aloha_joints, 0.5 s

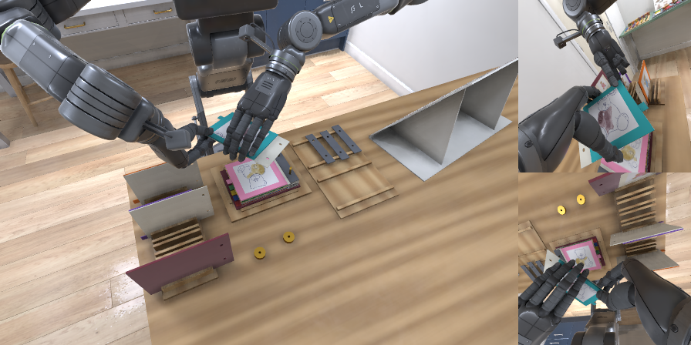R joints 82 39 -83 71 -65 94 -98, 466 -149 179, -62 71 -35, 23 -27 -94, 0, tips 18 41 124, 25 55 127, 7 54 125, -10 43 56, -21 38 54. L joints 87 27 -100 105 45 -37 58, 469 -71 151, 9 -26 -96, -68 69 -25, 96, tips 14 16 121, 21 -113 120, 4 -114 123, -13 -111 120, -28 -106 101. Torso joints 324. Base. Camera 870 -165 556, -59 18 -79, 30 96 0
[1.512, 0.463, -1.748, 1.839, 0.783, -0.644, 1.011, 1.00, 0.014, 0.016, 0.121, 0.021, -0.113, 0.120, 0.004, -0.114, 0.123, -0.013, -0.111, 0.120, -0.028, -0.106, 0.101, 1.432, 0.673, -1.454, 1.239, -1.133, 1.634, -1.713, 0.00, 0.018, 0.041, 0.124, 0.025, 0.055, 0.127, 0.007, 0.054, 0.125, -0.010, 0.043, 0.056, -0.021, 0.038, 0.054, 0.324, 0.000, 0.000, 0.000]

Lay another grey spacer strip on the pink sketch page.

[1.511, 0.463, -1.747, 1.838, 0.782, -0.645, 1.013, 1.00, 0.014, 0.005, 0.124, 0.021, -0.107, 0.122, 0.004, -0.114, 0.123, -0.013, -0.107, 0.121, -0.028, -0.105, 0.101, 1.452, 0.670, -1.450, 1.176, -1.147, 1.669, -1.783, 0.07, 0.018, 0.038, 0.125, 0.025, 0.060, 0.127, 0.007, 0.058, 0.124, -0.011, 0.043, 0.056, -0.020, 0.038, 0.054, 0.324, 0.000, 0.000, 0.001]
